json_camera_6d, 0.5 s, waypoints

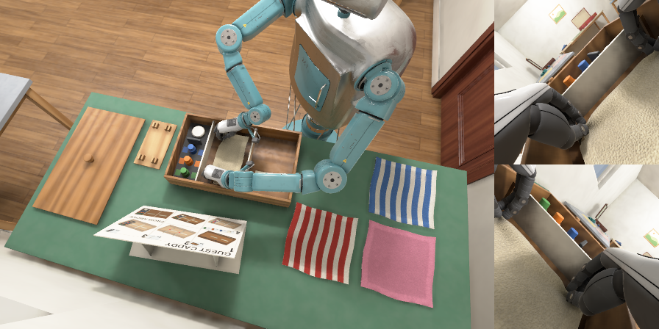R -99 -115 1160, -22 35 91, -97 -12 -19, 0, tips 15 45 122, 21 56 124, 5 56 124. L -138 52 1094, -19 27 94, 91 42 7, 0, tips 20 -46 122, 21 -60 126, 5 -52 122. Base. Camera 1063, -4 -37 -93
{"right": {"position": [-0.099, -0.115, 1.160], "rotation": [-0.043, 0.928, -0.371, -0.975, -0.120, -0.187], "gripper": 0.000, "thumb": [0.015, 0.045, 0.122], "index": [0.021, 0.056, 0.124], "middle": [0.005, 0.056, 0.124]}, "left": {"position": [-0.138, 0.052, 1.094], "rotation": [0.378, -0.865, 0.329, 0.905, 0.420, 0.065], "gripper": 0.000, "thumb": [0.020, -0.046, 0.122], "index": [0.021, -0.060, 0.126], "middle": [0.005, -0.052, 0.122]}, "base": [0.000, 0.000, 0.000]}

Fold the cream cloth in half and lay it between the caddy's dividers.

{"right": {"position": [-0.099, -0.115, 1.160], "rotation": [-0.044, 0.926, -0.374, -0.976, -0.119, -0.181], "gripper": 0.027, "thumb": [0.015, 0.024, 0.124], "index": [0.021, 0.067, 0.125], "middle": [0.004, 0.067, 0.125]}, "left": {"position": [-0.138, 0.053, 1.094], "rotation": [0.378, -0.865, 0.329, 0.905, 0.420, 0.065], "gripper": 0.029, "thumb": [0.014, -0.022, 0.124], "index": [0.021, -0.067, 0.126], "middle": [0.004, -0.070, 0.126]}, "base": [0.000, 0.000, 0.000]}
